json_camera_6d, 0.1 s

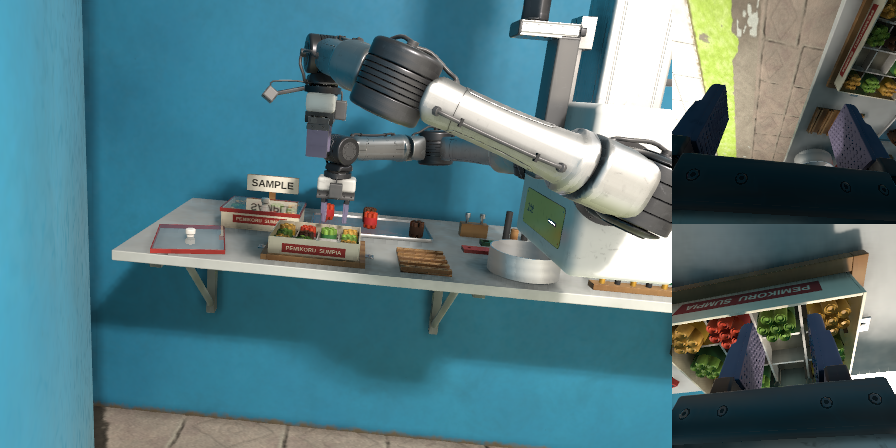R -5 -19 1407, -8 97 25, 100 9 -3, 42. L -34 -148 1066, -8 97 24, 4 -24 97, 94. Base. Camera 407, 8 -97 -24
{"right": {"position": [-0.005, -0.019, 1.407], "rotation": [0.050, -0.242, 0.969, 0.995, 0.092, -0.029], "gripper": 0.042}, "left": {"position": [-0.034, -0.148, 1.066], "rotation": [-0.996, -0.091, 0.022, 0.043, -0.242, 0.969], "gripper": 0.094}, "base": [0.000, 0.000, 0.000]}

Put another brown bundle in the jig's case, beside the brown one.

{"right": {"position": [0.034, -0.027, 1.430], "rotation": [0.051, -0.242, 0.969, 0.995, 0.091, -0.029], "gripper": 0.042}, "left": {"position": [-0.033, -0.148, 1.067], "rotation": [-0.996, -0.091, 0.022, 0.043, -0.241, 0.969], "gripper": 0.094}, "base": [0.000, 0.000, 0.000]}
